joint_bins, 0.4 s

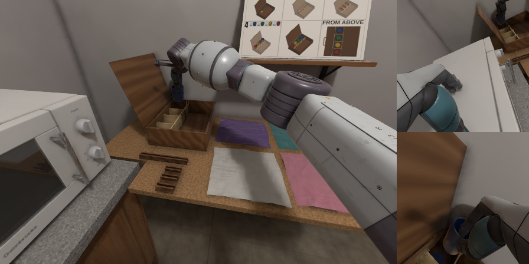R joints 127 16 -82 50 53 -61 45, 1100 -80 1081, 24 -1 -97, 97 -8 24, 1, tips 22 50 152, 31 69 154, 6 75 154. L joints 44 89 33 128 94 -96 38, 495 428 1213, 0 0 -100, -100 0 0, 119, tips 21 14 152, 30 -130 154, 6 -130 154. Torso joints 356. Base. Head -12 31. Camera 247 -18 1328, 84 -17 -52, -20 -98 0

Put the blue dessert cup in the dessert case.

126 127 128 125 127 130 127 0 128 128 128 128 128 128 128 128 128 128 128 128 128 128 128 128 255 128 128 128 128 128 128 128 128 128 128 128 128 128 128 128
